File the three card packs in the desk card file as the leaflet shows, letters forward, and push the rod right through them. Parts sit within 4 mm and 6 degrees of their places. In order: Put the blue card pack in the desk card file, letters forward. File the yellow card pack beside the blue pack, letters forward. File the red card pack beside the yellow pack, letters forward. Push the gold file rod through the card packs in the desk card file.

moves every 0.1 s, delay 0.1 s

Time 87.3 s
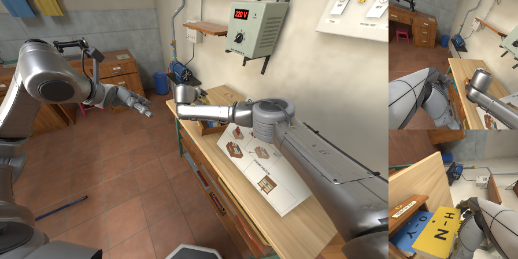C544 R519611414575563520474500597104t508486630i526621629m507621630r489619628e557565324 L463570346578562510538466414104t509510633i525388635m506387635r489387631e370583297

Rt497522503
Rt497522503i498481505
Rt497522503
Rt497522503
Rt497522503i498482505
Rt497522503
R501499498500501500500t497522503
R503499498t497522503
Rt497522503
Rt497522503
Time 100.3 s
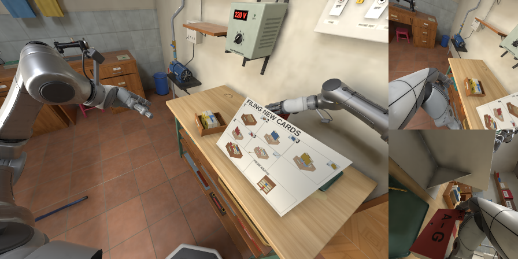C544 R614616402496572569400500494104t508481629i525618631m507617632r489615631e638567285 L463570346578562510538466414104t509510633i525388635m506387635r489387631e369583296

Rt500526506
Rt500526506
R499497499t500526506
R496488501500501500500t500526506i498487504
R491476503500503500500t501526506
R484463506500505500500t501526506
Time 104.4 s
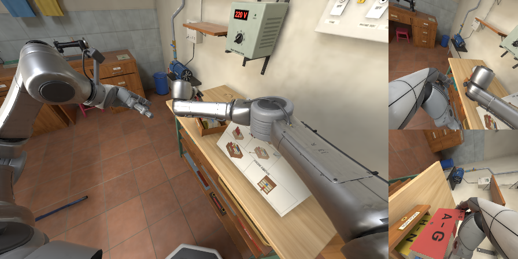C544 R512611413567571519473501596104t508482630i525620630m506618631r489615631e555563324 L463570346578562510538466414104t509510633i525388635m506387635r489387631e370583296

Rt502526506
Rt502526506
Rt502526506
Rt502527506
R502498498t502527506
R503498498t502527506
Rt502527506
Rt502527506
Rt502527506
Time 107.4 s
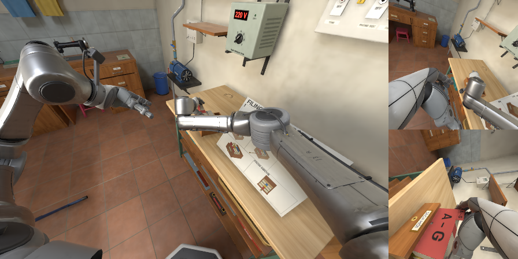C544 R515625413567570524473492596104t508482630i525620630m506618631r489615631e557572323 L463570346578562510538466414104t509510633i525388635m506387635r489387631e370583296

R502505498
R501502497499500500500
R501500497498500499500
R501500499497500499500
R500501500497500499500
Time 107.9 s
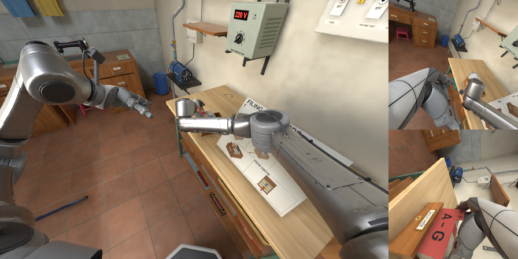C544 R515627412567570522473495596104t508483630i525620630m506618631r489615631e557573322 L463571346578562510538466414104t509510633i525388635m506387635r489387631e370583296

R500504501496500499500
R500507501496500499500
R500510501
R500512500499499500500
R501512500
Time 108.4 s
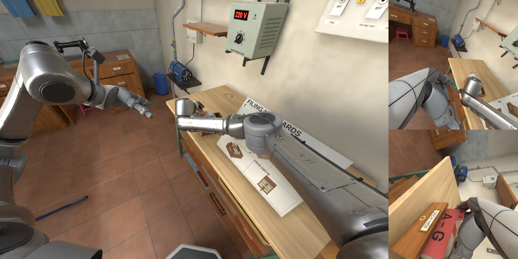C544 R515632413568571519473501596104t508483630i525620630m506618631r489615631e552576322 L463571346578562510538466414104t509510633i525388635m506387635r489387631e370583296

R502511499
R501509498500500500500
R501506498
R501504499
hold
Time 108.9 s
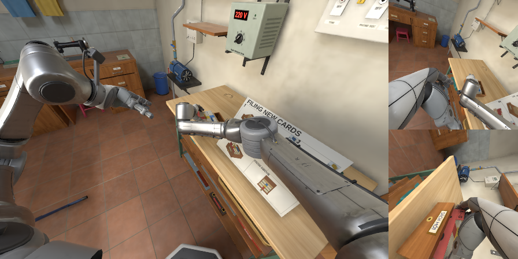C544 R515637414568570519473501596104t508483630i525620630m506618631r489615631e551579320 L463571346578562510538466414104t509510633i525388635m506387635r489387631e370583296

hold
Ri498488504m499491502
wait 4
Rt502522506i499490503m500493501
Rt501508503i500496502m500497501
Rt500499500i500501500m500501500
Rr500501499
Rt500500499i500500499m500501499r500502499
R501497498t500500499
R501491498t500499498i500501498m500503497r500503498
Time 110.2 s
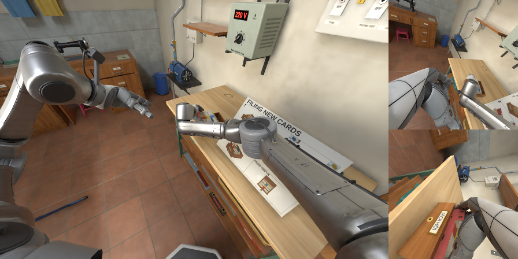C544 R515637414568571519473501596104t508480628i525622629m506620631r489616630e551579321 L463571346578562510538466414104t509510633i525388635m506387635r489387631e370583296

R501482498t499494496i499506495m500507494r500508495
R501474498i500507495m500508495r500511493e503484505
R500470498t499496498i500505497m500505497
R501472499t500496499i500501500r500505496
R501478499i500499501
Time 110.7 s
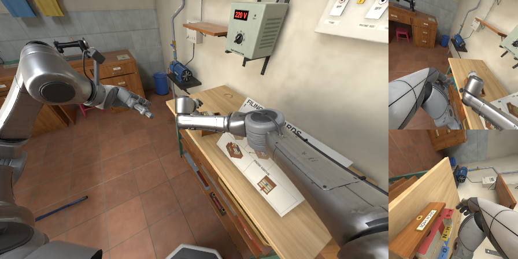C544 R514625414568571519472501596104t507476626i525629624m506627625r489627623e554571323 L463571346578562510538466414104t509510633i525388635m506387635r489387631e370583296

R502487499
Ri500499501
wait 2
Rt500501501i500499501m500499501
Rt500504502i497496503m500487503r499491503
Rt501509504i494491506m499444492r498455502
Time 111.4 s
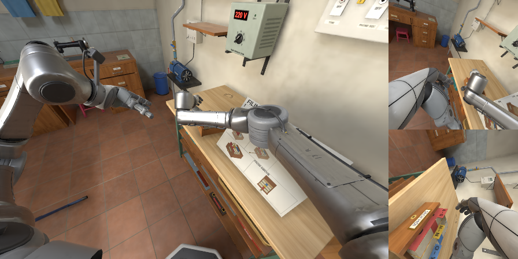C544 R515622414568571519473501596104t507474626i525627626m506627626r489628622e555570323 L463571346578562510538466414104t509510633i525388635m506387635r489387631e370583296

Rt502513506i493487507m500427469r499423477
Rt502512505i495488506m501439455r501429451
Rm502472462
Rr502490470
Rr501499490
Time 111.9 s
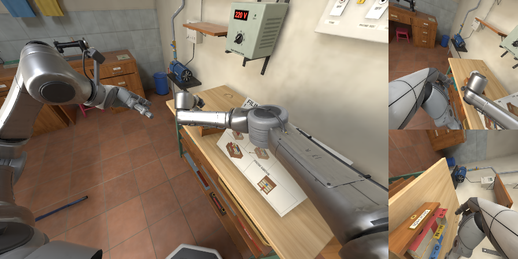C544 R515622414568571519473501596075t509489633i517613634m507548584r489544579e555570323 L463571346578562510538466414104t509510633i525388635m506387635r489387631e370583296

Rr500500494
R505493498500501501500t501507501i499497501m500500499
R512483497499503504500t501510501i499493501
R521471495499504508500t502512501i500490501
R528460494498506511500t502511500i500490500e535477503
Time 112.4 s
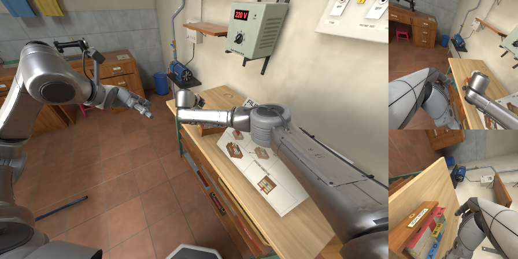C544 R518618413566573517475500597063t510498634i516607636m507547580r489543571e562567324 L463571346578562510538466414104t509510633i525388635m506387635r489387631e370583296

R534455494497507512500t502511500i500490500
R537453494497508512500t502511500i500490500
R539454494497508512500t502511500i500489500
R542456494498507511500t502511500i500489500
R545459494498507511500t502510500i500489500
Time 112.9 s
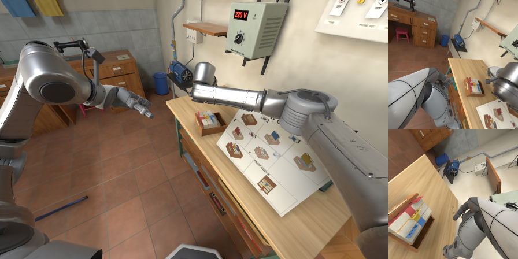C544 R534596410551586507487500599038t513514634i516590636m507547580r489543571e583555323 L463570346578562510538466414104t509510633i525388635m506387635r489387631e370583296

R548462495498507511500t501509500i500489500e536482491
R550465495499506511500t501507500i500489500
R551469494499506510500t501505500i500494500
R553475492499506510500t500501500i500496500
R554479492500506510500t500502500
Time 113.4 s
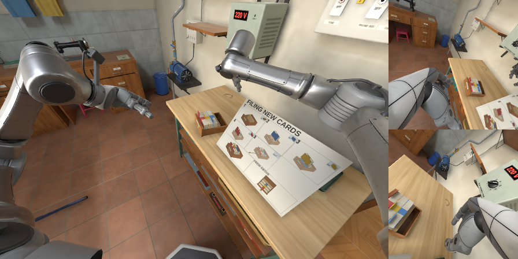C544 R558579408534594501498500600020t514526634i516576636m507547580r489543571e603549316 L463571346578562510538466414104t509510633i525388635m506387635r489387631e369584296

R555485491500506509500t500504499i501492498m500500499e536498480
R557492489500506509500t500499500i500499500m500500501e534499479
R557498487500506510500t500500501m500500501e537505475
R557505484501506511500t500499501m500500501e538509471
R555511482501507512500
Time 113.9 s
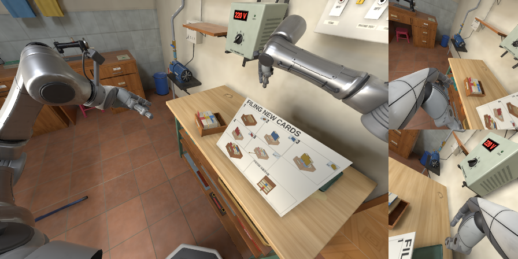C544 R586575403516599499508500600018t515526634i517574636m507547581r489543571e623550303 L463571346578562510538466414104t509510633i525388635m506387635r489387631e369584296

R553516479501507513500
R550521477502507513500
R547526474503508513500
R543530472503508514500
R540532470503509515500
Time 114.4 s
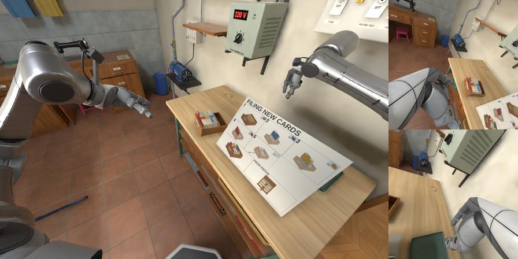C544 R611585392493600502521500598018t515527634i517574636m507547581r489543571e641559282 L463570346578562510538466414104t509510633i525388635m506387635r489387631e369583296

R537534469504509515500e525516453
R534537468505509515500e523513449
R531538466506509515500e519515450
R528539464506510516500e516515448
R525540464506510516500
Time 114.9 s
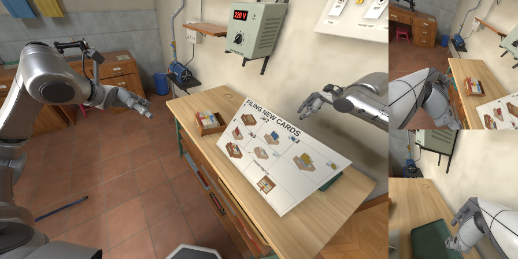C544 R628604376468594513537499593018t515527634i517574636m507547581r489543571e653567255 L463571346578562510538466414104t509510633i525388635m506387635r489387631e369584296

R523540464507509516500
R521539464508509515500
R518539464508510515500
R515534468508509513500
R512527474506507510500
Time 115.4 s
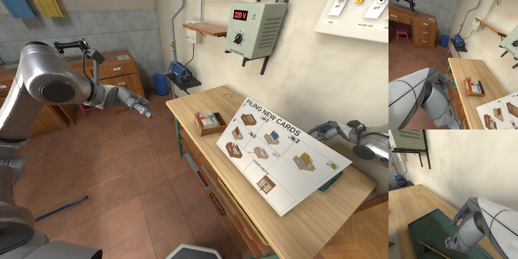C544 R639624359448579532552500585018t515527634i517574636m507547581r489543571e656574231 L463570347578562510538466414104t509510633i525388635m506387635r489387631e369584297

R507518483504504507500
R502509492
hold
hold
hold
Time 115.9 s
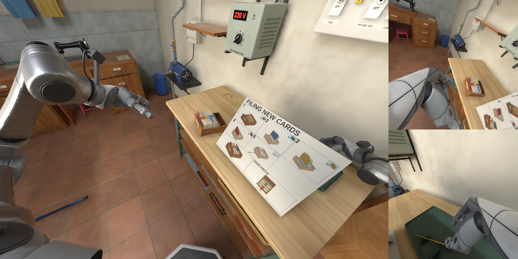C544 R641630354443573539557500583018t515527634i517574636m507547581r489543571e655577225 L463570347578562510538466414104t509510633i525388635m506387635r489387631e369584297

hold
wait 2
R498498500
R497499501
hold
R499499499
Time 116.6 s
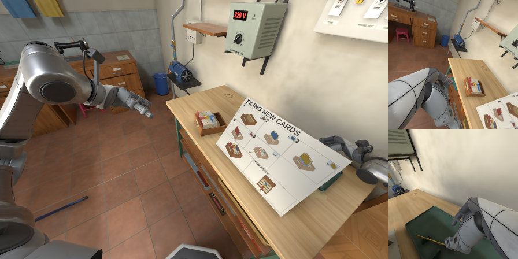C544 R641630354443573538556500583018t515527634i517574636m507547581r489543571e655577226 L463570347578562510538466414104t509510633i525388635m506387635r489387631e369584297

hold
hold
R498506500
R496514500
R495523500501501501500
R494527500
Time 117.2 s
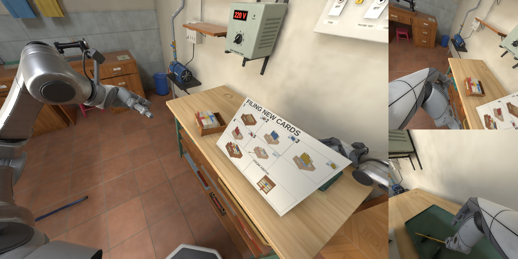C544 R640636354443573539557500582018t515527634i517574636m507547581r489543571e654582226 L463570347578562510538466414104t509510633i525388635m506387635r489387631e369584297

R494527500501500501500
R495523501
R496519501
R496516501
R497513501
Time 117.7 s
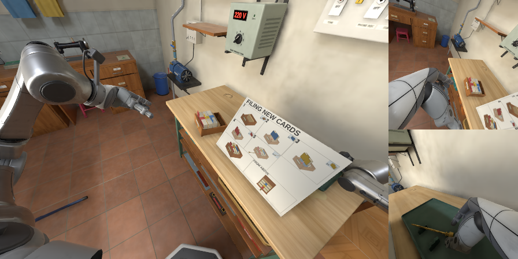C544 R637648355442572539557500582018t515527634i517574636m507547581r489543571e650592228 L463570347578562510538466414104t509510633i525388635m506387635r489387631e369584297

R498510500
R498506500
hold
hold
hold
hold
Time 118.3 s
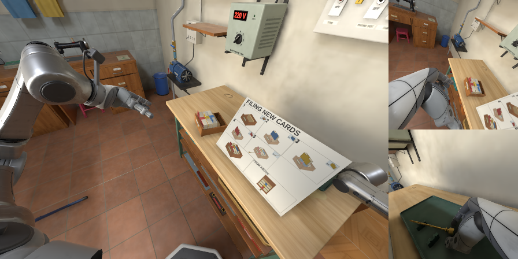C544 R637651356442572539557500582017t515527634i517574636m507547581r489543571e650595228 L463570347578562510538466414104t509510633i525388635m506387635r489387631e369584297

R500501499t501504500i500496500
Rt501506500i500494500
R500502499
Rt501506500i500494500
Rt501505500i500494500
Rt501505500i500494500
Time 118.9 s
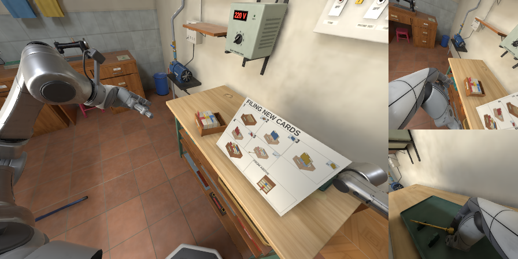C544 R637651356442572539557500582009t515532635i517567636m507547581r489543571e650595229 L463570347578562510538466414104t509510633i525388635m506387635r489387631e369584297

R500501499t501506500i501493500
Rt501506500i501493500
Rt501507498i501492498m500500499
R500501499t502520492i503480491m500500497r500500498
R500496499500501500500t504532485i506469483m500500496r500500497
